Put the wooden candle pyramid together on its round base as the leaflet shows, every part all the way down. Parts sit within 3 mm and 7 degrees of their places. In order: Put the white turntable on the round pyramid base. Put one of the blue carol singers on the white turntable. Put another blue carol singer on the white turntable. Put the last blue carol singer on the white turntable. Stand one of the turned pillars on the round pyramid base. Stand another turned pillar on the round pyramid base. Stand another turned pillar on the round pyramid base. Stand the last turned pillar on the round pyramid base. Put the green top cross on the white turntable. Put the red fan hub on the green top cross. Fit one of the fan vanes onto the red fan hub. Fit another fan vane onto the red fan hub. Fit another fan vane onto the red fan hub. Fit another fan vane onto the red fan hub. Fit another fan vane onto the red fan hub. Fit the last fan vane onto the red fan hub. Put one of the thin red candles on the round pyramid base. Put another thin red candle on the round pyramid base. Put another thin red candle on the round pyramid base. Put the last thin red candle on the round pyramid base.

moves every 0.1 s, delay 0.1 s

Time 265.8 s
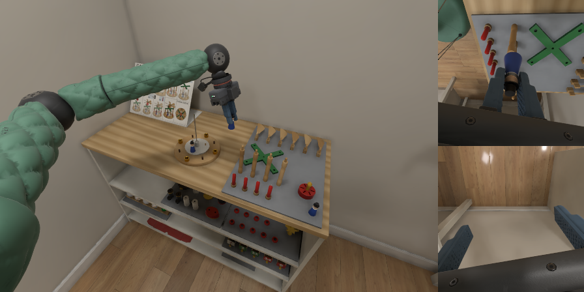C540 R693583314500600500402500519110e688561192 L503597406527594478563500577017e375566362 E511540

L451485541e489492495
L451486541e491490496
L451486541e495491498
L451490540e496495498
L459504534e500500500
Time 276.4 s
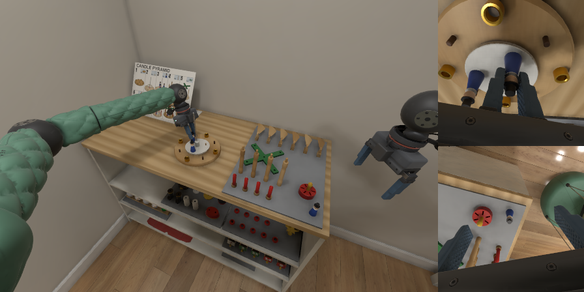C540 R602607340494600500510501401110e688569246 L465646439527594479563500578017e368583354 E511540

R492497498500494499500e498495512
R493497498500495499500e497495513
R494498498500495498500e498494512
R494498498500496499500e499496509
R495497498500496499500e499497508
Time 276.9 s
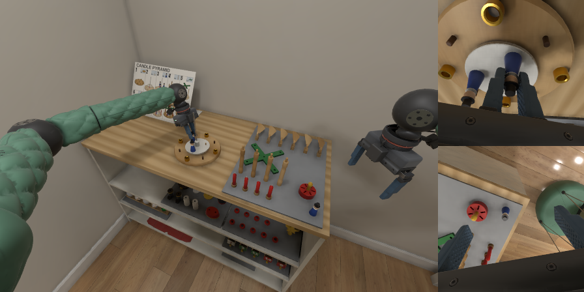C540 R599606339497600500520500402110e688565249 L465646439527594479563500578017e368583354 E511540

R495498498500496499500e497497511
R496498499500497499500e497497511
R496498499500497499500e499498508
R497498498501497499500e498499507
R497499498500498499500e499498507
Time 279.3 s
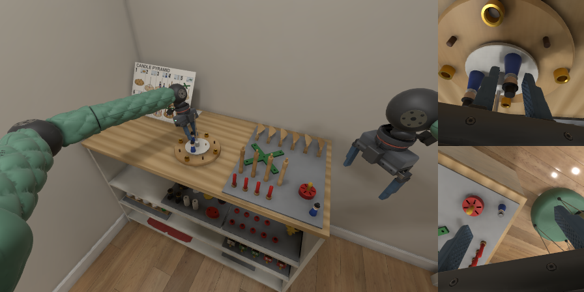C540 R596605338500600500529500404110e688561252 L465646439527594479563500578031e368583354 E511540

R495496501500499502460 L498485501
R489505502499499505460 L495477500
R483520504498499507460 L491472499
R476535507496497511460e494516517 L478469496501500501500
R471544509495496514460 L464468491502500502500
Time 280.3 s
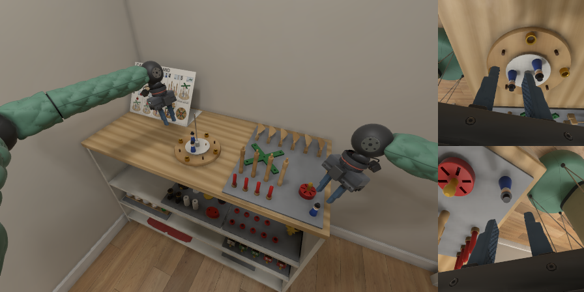C540 R579635344469594488536500407036e684577259 L436619433520597486562499578031e345568339 E511540

R499514500 L449467487503500505500e478485480
R500507500 L447466487504500505500e477486477
L447466487504500505500e478486476
R500499499 L448467487503501506500
L449466487503501506500
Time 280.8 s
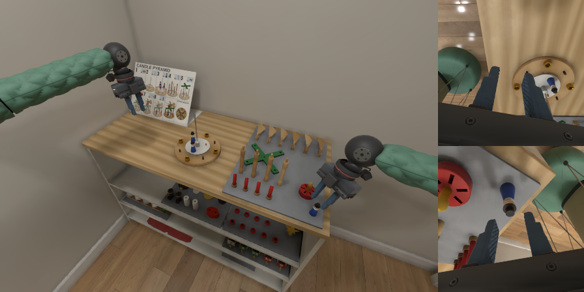C540 R579641344468594488536500407036e684578260 L407602427511599493562499578031e331560324 E511540

L451467487503500505500
L454469488504500504500
L460473489503500504500
L466476490502500504500
L474482493
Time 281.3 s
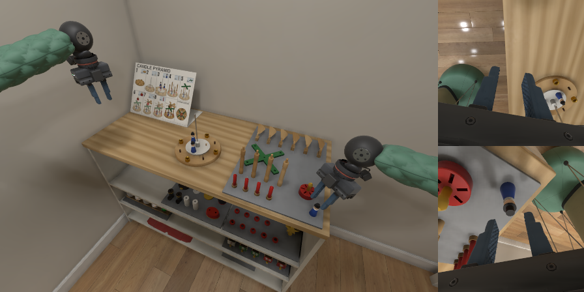C540 R579641344468594488536500407036e684579260 L382586421502600499563500578031e322555311 E511540

L480487494501500501500
L487495496501500501500
L494502497
L499504498
hold
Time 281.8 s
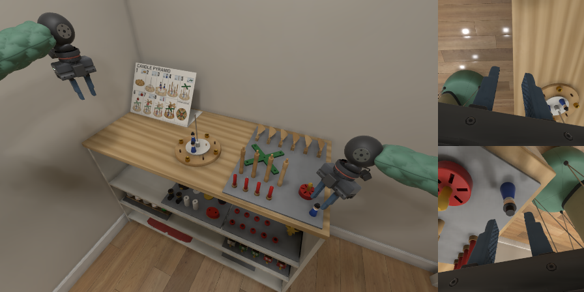C540 R579641344468594488536500407036e684579260 L374584419500600500563500578031e320555307 E511540

hold
hold
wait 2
R502499498 L502497498
L503497498
hold
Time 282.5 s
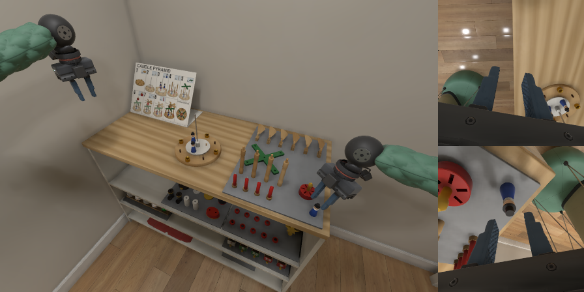C540 R579642344468594488536500407036e684579260 L374584419500600500563500578031e320555307 E511540

hold
hold
R501505499
R501512499
R501515499
R501516499
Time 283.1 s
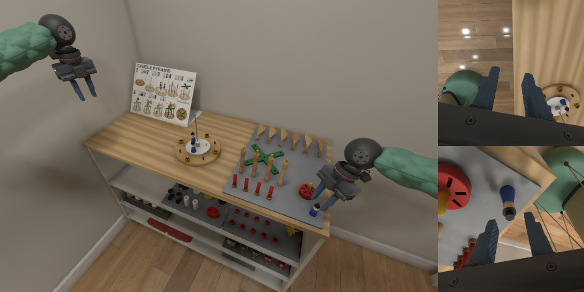C540 R580645344468594488536500407036e684580260 L374584419500600500563500578031e320555307 E511540

R500513499
R500510499
R501507499
R501504499500500501465
R501501499
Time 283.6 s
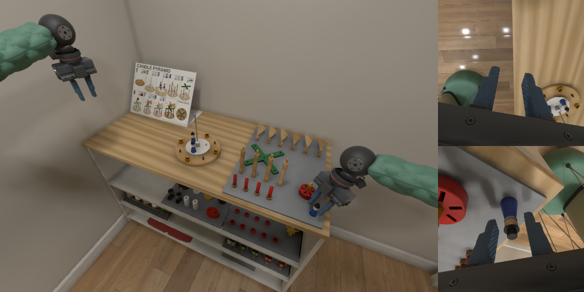C540 R579651344468594488536500407036e683583260 L374584419500600500563500578031e320555307 E511540

hold
hold
R501498499
R501491499
R500481499
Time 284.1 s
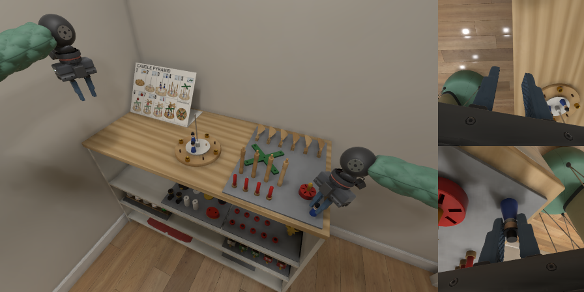C540 R579650344468594487536500407018e683582260 L374584419500600500563500578031e320555307 E511540

R500467499
R500456499
R500444499e502482506
R498439500500500500500e501479510 Le504498507
R491442508e496484521
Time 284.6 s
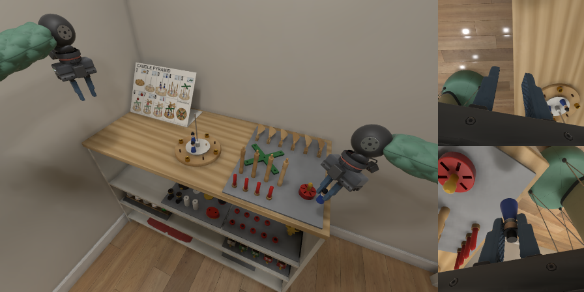C540 R579625345468594488536500407018e685573260 L374583419500600500563500578031e319554307 E511540

R481449517e489491535
R468465528e480497551
R459482536e472502561
R454492541e466506564
R453496541e463507561
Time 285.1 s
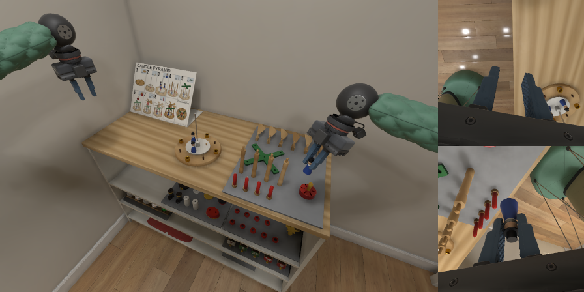C540 R561609361468594487536499407018e674571286 L374583419500600500563500578031e320553307 E511540

R455497539501500500500e462505556
R455498539e458504555
R454498540e456505552
R453498541e452503551
R454498541e451503547 L501498499
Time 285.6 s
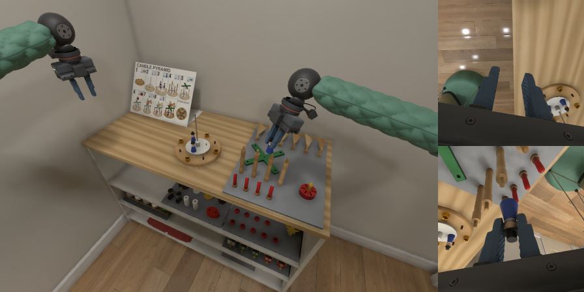C540 R535608383468594487536499407018e652572314 L375583419500600500563500578031e320553307 E511540

R454498542e450500544
R453499542
R453498541
R454498541
R455498541e442497533
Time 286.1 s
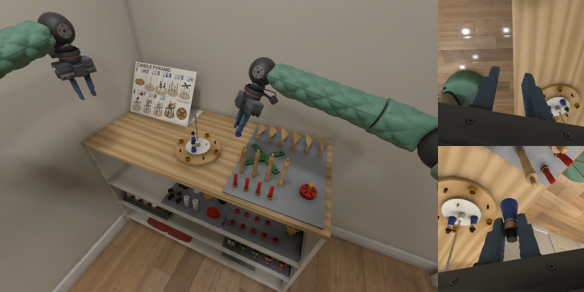C540 R509608406468594487536499407018e625571334 L375583418500600500563500578031e320553306 E511540

R454498541e437496532
R455499540e436497528
R456507539e434500525
R463519534e441506518
R474535525
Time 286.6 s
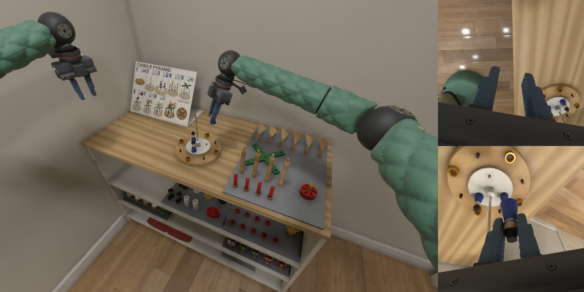C540 R485611428468594487536499407018e595569347 L375583418500600500563500578031e321553306 E511540

R485547515
R495549506
R501545501501500500500e485525498
R503537499e487519499
R502528498e487514500
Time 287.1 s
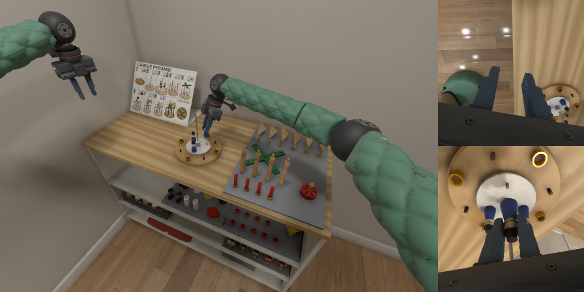C540 R481636432468594487537500407018e587581347 L376583418500600500563500578031e320553306 E511540

R501519499e486514500
R501511499e487511500
R501505499e488506501
hold
hold
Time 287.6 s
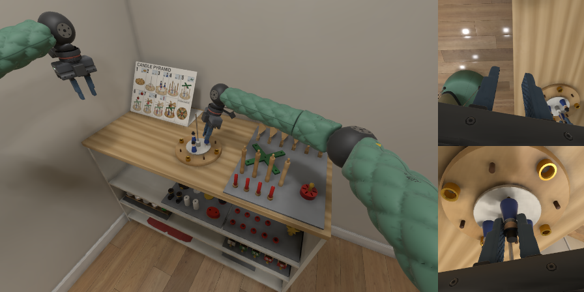C540 R481642432468594488536500407018e587584347 L376583418500600500563500578031e321553306 E511540

hold
hold
R500500498
R500503497501500501500
R501505498
R501505499
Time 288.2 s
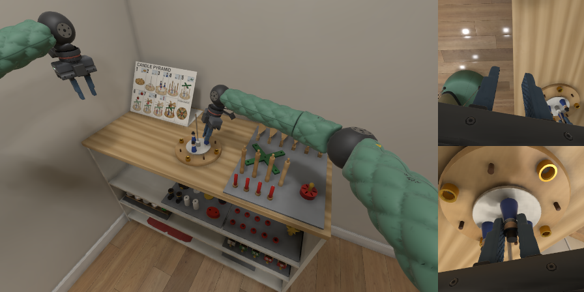C540 R481644432468594488536501407018e587585346 L376583418500600500563500578031e321553306 E511540

R500506499
R501506498
R501503498
hold
hold
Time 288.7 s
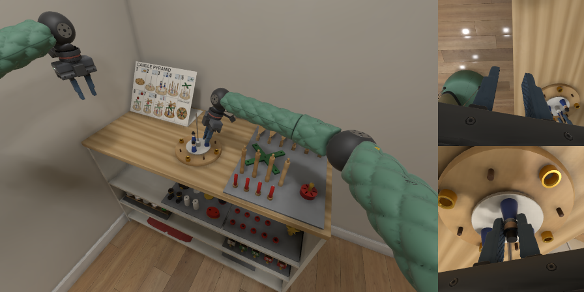C540 R481646432467594488536501407018e587587346 L376583418500600500563500578031e321553306 E511540

R501499499500500500513
hold
hold
hold
R501493499
R502485499
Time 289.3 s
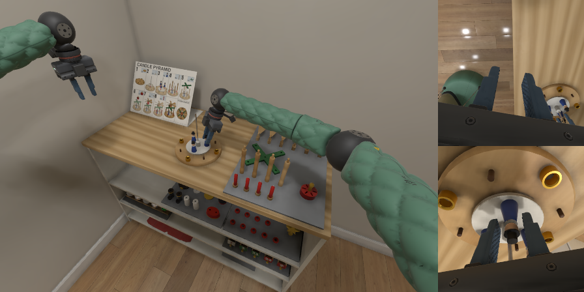C540 R481646432468594488536501407031e587586346 L376583418500600500563500578031e321553306 E511540

R505478497
R508472495501501500500e502487503
R517471486501507497507
R529473474502515493500
R537477464502521491500
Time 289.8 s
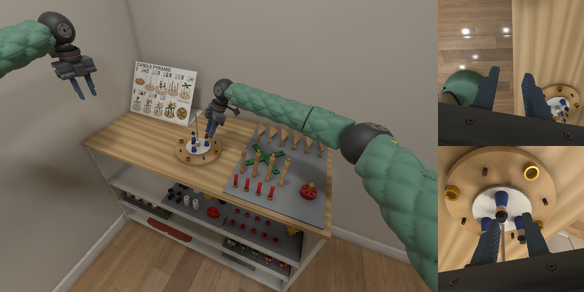C540 R488633426472596494526501403038e600579344 L376583418500600500563500578031e321553306 E511540

R543476458501525489500e546480486
R543477456499526489500e539479487
R542478457498526489500e534478487
R540479459497524489500
R535482464497521490500
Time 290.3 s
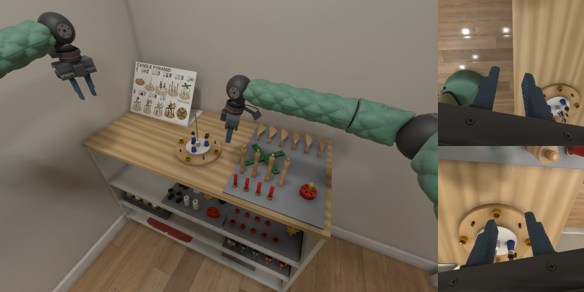C540 R510622404491600503479501402038e624566336 L375583418500600500563500578031e320553306 E511540

R529485470497517492500
R523489476497512495500
R516495482498508497500
R509502490499504498500
R504505496
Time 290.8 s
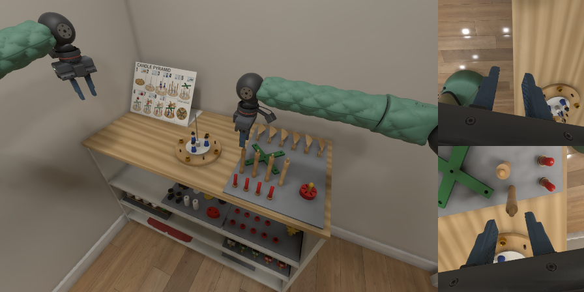C540 R521618393500600501459501409038e632563331 L375583418500600500563500578031e320553307 E511540

hold
hold
hold
R500506498
R500513498
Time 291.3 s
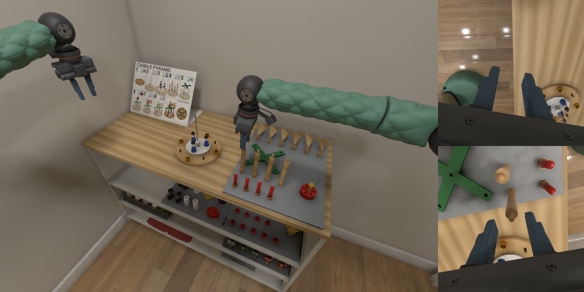C540 R521620393500600501459501409038e632564331 L375583418500600500563500578031e320553306 E511540

R500518499e494510503
R501518499499500501500e494509503
R501516498e495511502
R501512498
R501507499
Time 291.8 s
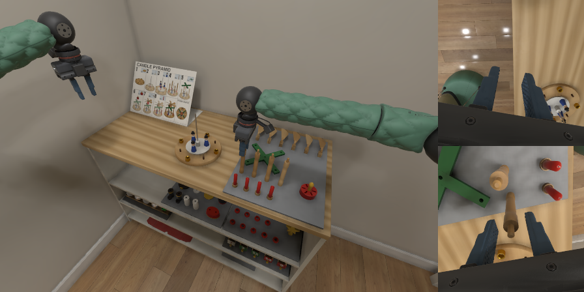C540 R521629393500600499460499409038e632568331 L375583418500600500563500578031e320553306 E511540

R501504499501500500462
hold
hold
hold
R501497499
R501490499
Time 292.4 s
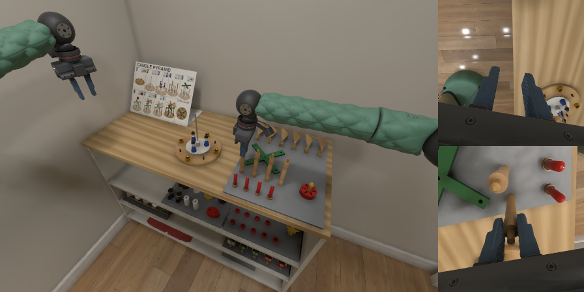C540 R521631393500600500460500409018e632569331 L375583418500600500563500578031e320553306 E511540

R499482499500501500500
R492476502500503500500
R482473507500506500500
R468476513500517500500
R455481519500528500500e451495527
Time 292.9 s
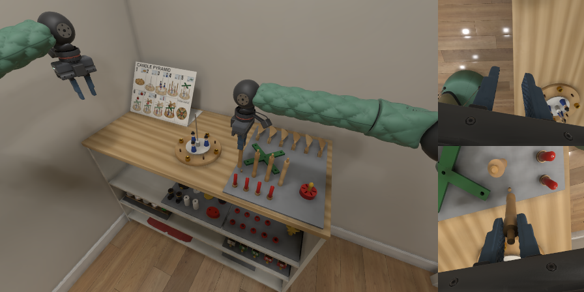C540 R515620396500600500452500412018e624564336 L375583418500600500563500578031e320553307 E511540

R447483522500535500500e444494528
R446481523501538500500e441495526
R445481523501539500500e438494524
R446481523501538500500
R447482522501537500500
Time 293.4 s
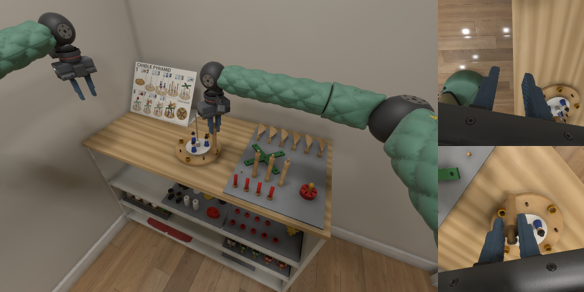C540 R487611408500600499408500462018e595559348 L375583418500600500563500578031e321553306 E511540

R446480523501539500500
R448484522501539501500e434493511
R453490520501538501500
R463501516501536500500
R474511511501531500500
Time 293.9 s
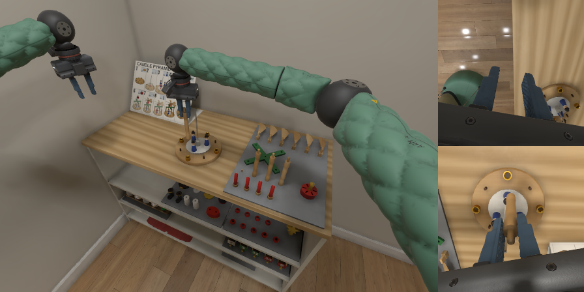C540 R459604420500600499406501533018e565555353 L376582418500600500563500578031e321553306 E511540

R484522507501525500500
R491529504501518500500
R496530501501509501500e483518499
R499527499
R501519499
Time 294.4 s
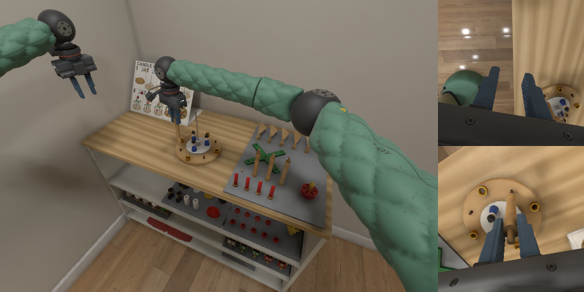C540 R452619423500600500422500563018e558564353 L376583418500600500563500578031e321553306 E511540

R501513498500500500500
hold
hold
R501498499
hold
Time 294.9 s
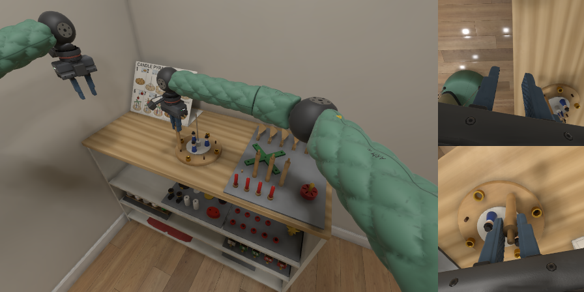C540 R452624424500600500422500563018e558566353 L376583418500600500563500578031e321553306 E511540

hold
R501500499501500500500
R501503499
R501506498
R501507498
R501508499
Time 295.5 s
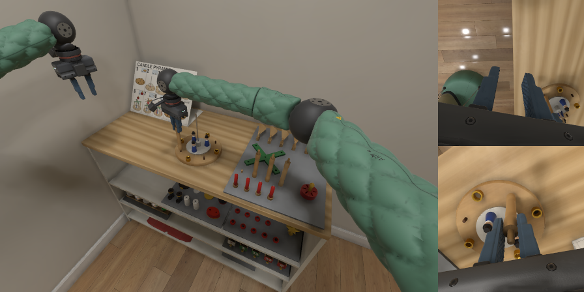C540 R452627423500600500422500563018e558568353 L376583418500600500563500578031e321553306 E511540

R501507499
R501504498
hold
R501500499
hold
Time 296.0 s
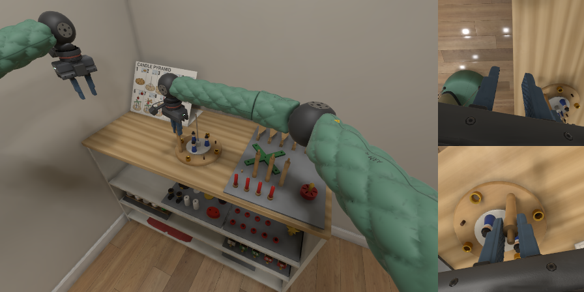C540 R452629424500600501422499563018e558569352 L376583418500600500563500578031e321553306 E511540

R500500499500500499517
hold
hold
hold
R502497498
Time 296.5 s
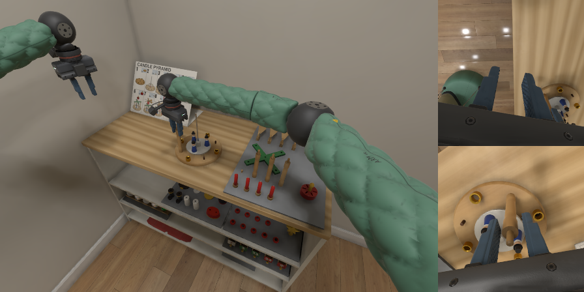C540 R452630424501600500422501563035e557569352 L376583418500600500563500578031e321553306 E511540

R502490498
R501482498
R501475498e490488501
R503471498
R512470494500497501500
